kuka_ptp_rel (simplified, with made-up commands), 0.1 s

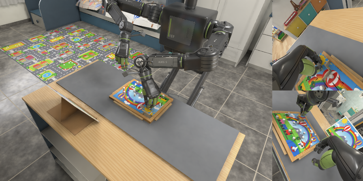R joints 117 60 -123 133 -116 48 -127, 405 -167 138, 0 0 -100, 87 50 0, 22, tips 15 28 124, 24 66 125, 7 65 125, -10 40 66, -21 39 59. L joints 89 12 -102 82 66 -105 139, 527 96 73, 1 -1 -100, -35 -94 1, 5, tips 15 -37 125, 24 -55 126, 7 -58 126, -10 -40 64, -21 -39 58. Torso joints 302. Base. Camera 1093 455 732, -60 -47 -65, -63 78 3

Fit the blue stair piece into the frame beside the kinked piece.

L: GRIP(0.0)
